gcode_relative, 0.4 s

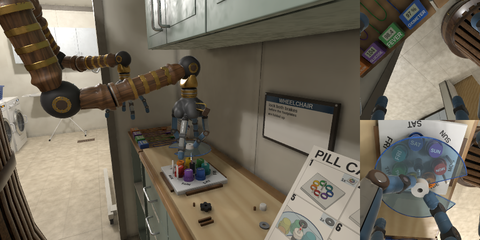R 608 -192 156, -1 0 -100, -74 67 0, 24, tips 0 -22 178, 116 0 177, 0 21 178, -116 0 177. L 483 293 200, 0 0 -100, 0 -100 0, 195, tips 0 110 179, 110 0 179, 0 -110 179, -110 0 179. Base. Camera 242 -894 457, 41 88 -25, 90 -43 -3

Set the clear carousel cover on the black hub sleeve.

T1 G91 G1 X0.7 Y-8.1 Z-6.6 A0.2 B-0.3 C2.3 S8.9
